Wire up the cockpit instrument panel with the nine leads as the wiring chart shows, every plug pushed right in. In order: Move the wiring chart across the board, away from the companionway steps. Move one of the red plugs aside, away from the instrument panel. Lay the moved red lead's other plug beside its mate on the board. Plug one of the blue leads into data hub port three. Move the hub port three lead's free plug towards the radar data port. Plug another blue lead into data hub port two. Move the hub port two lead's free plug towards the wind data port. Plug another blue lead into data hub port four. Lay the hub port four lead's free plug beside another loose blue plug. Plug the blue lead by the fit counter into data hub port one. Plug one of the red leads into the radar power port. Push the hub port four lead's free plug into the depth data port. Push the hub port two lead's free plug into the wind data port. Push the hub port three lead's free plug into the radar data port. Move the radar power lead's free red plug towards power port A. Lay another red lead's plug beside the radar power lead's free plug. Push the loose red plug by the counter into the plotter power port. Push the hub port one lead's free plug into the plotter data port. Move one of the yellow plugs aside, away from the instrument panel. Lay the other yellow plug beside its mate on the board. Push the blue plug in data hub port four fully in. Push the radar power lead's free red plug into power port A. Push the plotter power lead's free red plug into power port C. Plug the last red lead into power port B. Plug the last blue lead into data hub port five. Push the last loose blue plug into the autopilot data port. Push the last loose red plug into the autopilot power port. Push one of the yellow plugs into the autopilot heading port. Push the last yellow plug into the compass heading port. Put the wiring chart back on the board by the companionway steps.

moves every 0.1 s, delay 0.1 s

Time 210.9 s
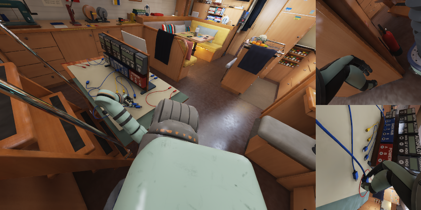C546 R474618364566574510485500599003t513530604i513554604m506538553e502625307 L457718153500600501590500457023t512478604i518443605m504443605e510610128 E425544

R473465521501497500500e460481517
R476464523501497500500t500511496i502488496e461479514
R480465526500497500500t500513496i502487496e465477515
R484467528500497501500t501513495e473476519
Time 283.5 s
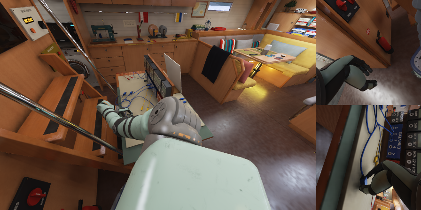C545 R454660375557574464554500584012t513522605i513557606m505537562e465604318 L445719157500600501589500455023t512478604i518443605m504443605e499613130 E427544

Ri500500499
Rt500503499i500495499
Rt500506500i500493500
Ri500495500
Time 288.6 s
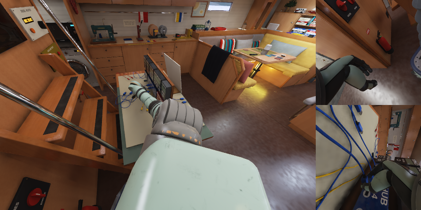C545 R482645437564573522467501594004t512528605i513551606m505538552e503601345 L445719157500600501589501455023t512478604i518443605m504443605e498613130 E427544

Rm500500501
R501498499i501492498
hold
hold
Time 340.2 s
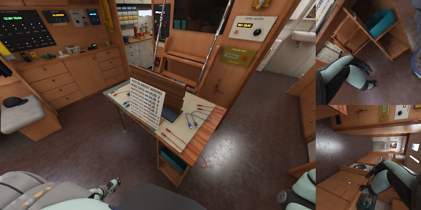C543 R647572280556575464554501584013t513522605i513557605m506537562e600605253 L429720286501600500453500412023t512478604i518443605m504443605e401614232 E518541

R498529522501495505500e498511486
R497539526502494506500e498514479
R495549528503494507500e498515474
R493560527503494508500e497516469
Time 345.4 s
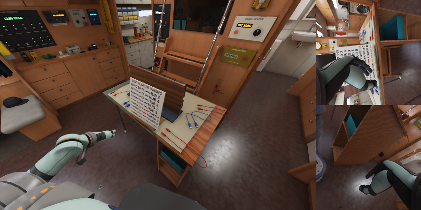C543 R590719232500600500515500599013t513522605i513557605m506537562e581614172 L432626328475574562407500463023t512478604i518443605m504443605e386599232 E518541

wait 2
Lt500503501i500496501m500502498
Lt500512502i498486502m500512489
Lt500523501i496475501m501520474
Lt501528499i496473498m501516468
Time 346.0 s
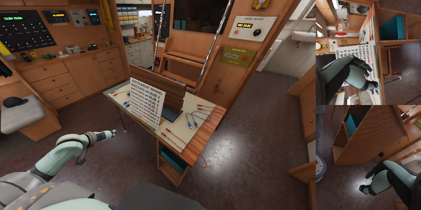C543 R590719232500600500515500599013t513522605i513557605m506537562e581614172 L432626328475574562407500463030t512485606i517435607m503451599e386599232 E518541

Lt501522497i497481496m501508473
Lm501502482
Li499497499
Lm500500495
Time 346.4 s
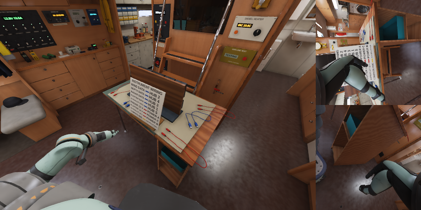C543 R590719232500600500515500599013t513522605i513557605m506537562e581614172 L432626328475574562407500463058t513509604i513414605m505463566e386599232 E518541

hold
Lm500500499
B499498500
B495489500
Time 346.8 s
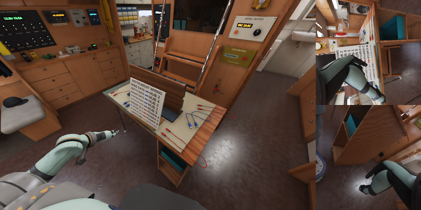C543 R590719232500600500515500599013t513522605i513557605m506537562e581614172 L433626328475574562407500463061t513511603i513411604m505463563e386599232 E518541

B490477500
B487471500
B489476500
B494487500
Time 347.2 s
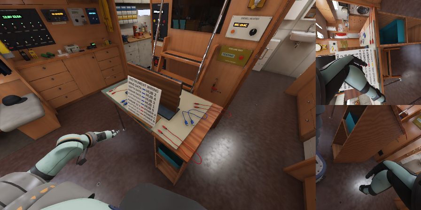C543 R591720232500600500515500599013t513522605i513557605m506537562e581614173 L433626328475574562407500463061t513511603i513411604m505464563e385599233 E518541

B499494501
B503494504
B506491507
B507486509
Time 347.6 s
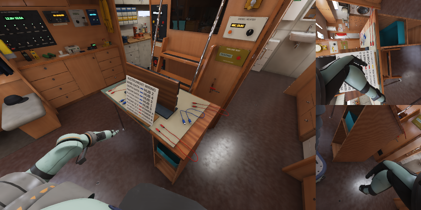C543 R591719233501600500515500599013t513522605i513557605m506537562e582614172 L433627329476575562407500463061t513511603i513411604m505464563e387599232 E518541

B509480511
B511475514
B512471517
B514467519
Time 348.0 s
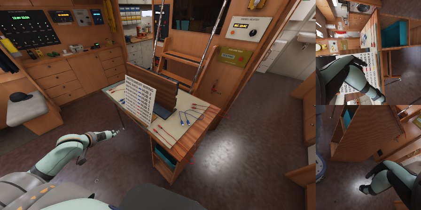C543 R591720233500600500515500599013t513522605i513557605m506537562e579614173 L433626328475574562407500463061t513511603i513411604m505464563e384599233 E518541

B517463521
B519460523
B520456525
B521453528
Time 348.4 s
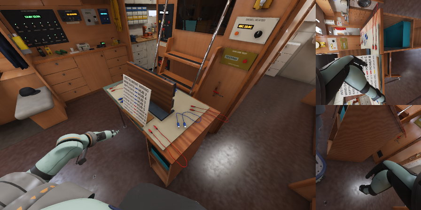C543 R591719233501600500515500599013t513522605i513557605m506537562e582614173 L433626329475574562407500463061t513511603i513411604m505464563e387599232 E518541

B523450530
B525446531
B526444532
B527442533
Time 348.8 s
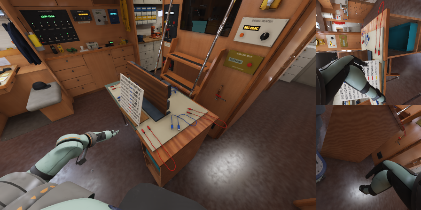C543 R591719233500600500515500599013t513522605i513557605m506537562e578614172 L433626329475574562407500463061t513511603i513411604m505464563e383599234 E518541

B528440535
B529438536
B529437537
B530435538
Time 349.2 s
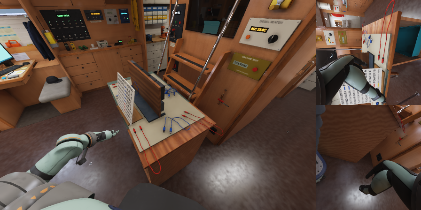C543 R590719233500600500515500599013t513522605i513557605m506537562e577614171 L433626329475574562407500463061t513511603i513411604m505464563e382599234 E518541

B531434538
B531434539
B531434539
B531433539
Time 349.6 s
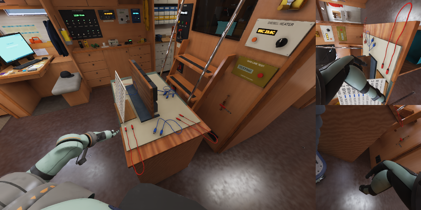C543 R590720233500600500515500599013t513522605i513557605m506537562e576614171 L432626329475574562407500463061t513511603i513411604m505464563e382599234 E518541

B531433539
B531434538
B531435537
B530437537
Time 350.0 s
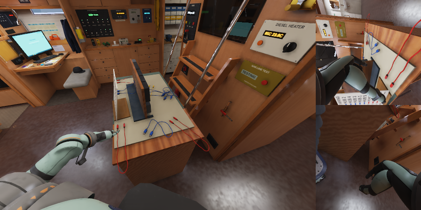C543 R590720233500600500515500599013t513522605i513557605m506537562e576614171 L432626329475574562407500463061t513511603i513411604m505464563e382599234 E518541

B529438536
B528440535
B527442534
B526445532
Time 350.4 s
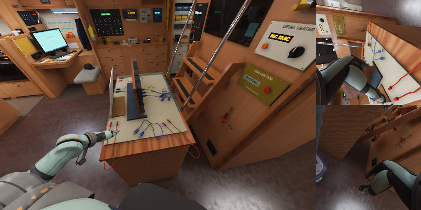C543 R590720233500600500515500599013t513522605i513557605m506537562e581614173 L432626328475574562407500463061t513511603i513411604m505464563e385599232 E518541

B524447531
B523450529
B522453527
B520456525
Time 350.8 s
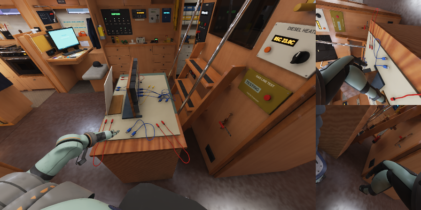C543 R590720233500600500515500599013t513522605i513557605m506537562e577614172 L432626328475574562407500463061t513511603i513411604m505464563e382599233 E518541

B518460523
B516464521
B515467519
B513471517
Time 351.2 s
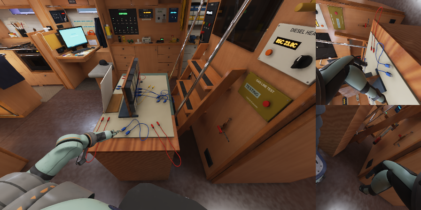C543 R590720232500600500515500599013t513522605i513557605m506537562e578614172 L432626328475574562407500463061t513511603i513411604m505464563e383599233 E518541

B511476514
B509480511
B506485509
B504489507
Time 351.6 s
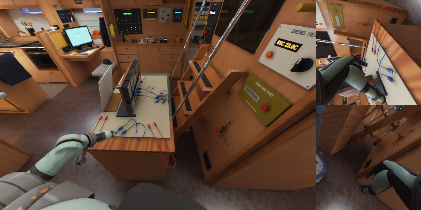C543 R590720232500600500515500599013t513522605i513557605m506537562e579614172 L432626328475574562407500463061t513511603i513411604m505464563e384599232 E518541

B503494504
B503498501
B512503500
B524507500
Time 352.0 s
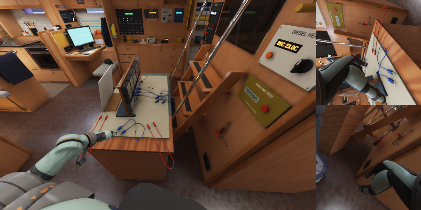C543 R590720233500600500515500599013t513522605i513557605m506537562e581614173 L432626329475574562407500463061t513511603i513411604m505464563e385599232 E518541

B530509500
B526507500
B513503500
hold
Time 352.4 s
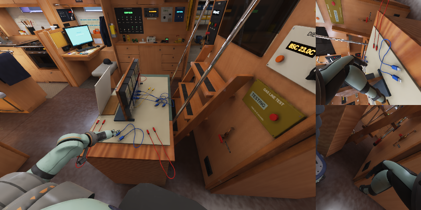C543 R591719232500600499515501599013t513522605i513557605m506537562e582614171 L433627328475575562407500463061t513511603i513411604m505464563e386599231 E518541

hold
hold
hold
hold
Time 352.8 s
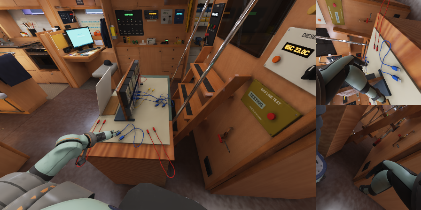C542 R590720234500600500515500599013t513522605i513557605m506537562e581614175 L433626329475574563407500463061t513511603i513411604m505464563e386599234 E518541

hold
hold
hold
hold
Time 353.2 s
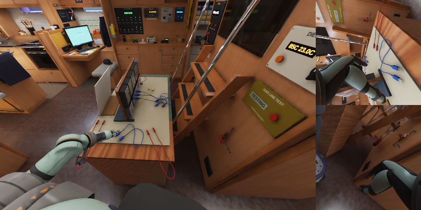C543 R590719232500600499515501599013t513522605i513557605m506537562e581614171 L432626328475574562407500463061t513511603i513411604m505464563e386599231 E518541

B500499499
B503493493
B508481483
B513467471
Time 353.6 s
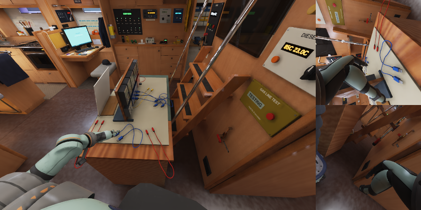C543 R592719233501600500515500599013t513522605i513557605m506537562e583614173 L433627329476574562407501463061t513511603i513411604m505464563e387599232 E518541

B517456462
B519449456
B520446453
B520448453
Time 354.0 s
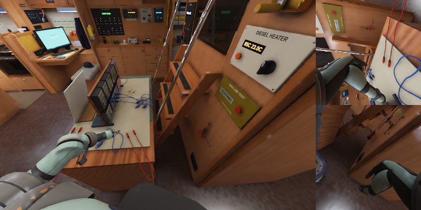C543 R591720232500600500515500599013t513522605i513557605m506537562e580614173 L433626328475574562407500463061t513511603i513411604m505464563e383600229 E518541

B518453458
B514462466
B510474477
B505488489
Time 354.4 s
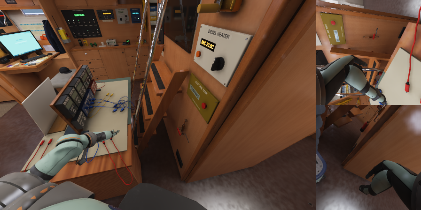C543 R589720232500600500515500599013t513522605i513557605m506537562e579614172 L432626328475574562407499463061t513511603i513411604m505464563e384599231 E518541

B507501498
B516512501
B524518501
B524518500
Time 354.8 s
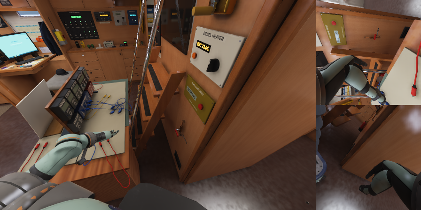C542 R590720235500600501515499599013t513522605i513557605m506537562e581614174 L432626330475574563407500463061t513511603i513411604m505464563e386599234 E518541

B516512500
hold
hold
hold
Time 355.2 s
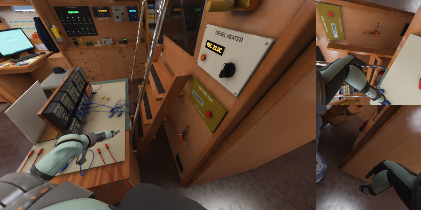C543 R591719230500600499515501599013t513522605i513557605m506537562e582613169 L433627327475575562407500463061t513511603i513411604m505464563e386599228 E518541

hold
hold
hold
hold
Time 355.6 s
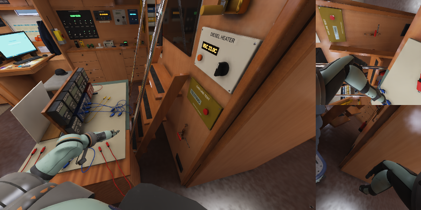C543 R590720233500600500515500599013t513522605i513557605m506537562e581614173 L433626329475574562407500463061t513511603i513411604m505464563e386599233 E518541

hold
hold
hold
E509501
